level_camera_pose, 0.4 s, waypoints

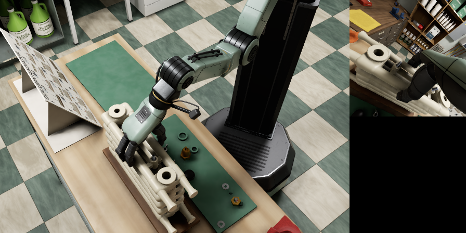R -87 910 578, -1 100 1, -82 0 -57, 88, tips 20 3 149, 32 111 150, 9 109 150, -13 52 67. Base. Camera 1126, 0 79 61, 100 0 0
R478728395499600501418500443088t500500500i500500500m500500500r500500500 B500500500

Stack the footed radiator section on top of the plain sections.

R479728395499600501418500443107t500492500i499511500m499512499r500497508
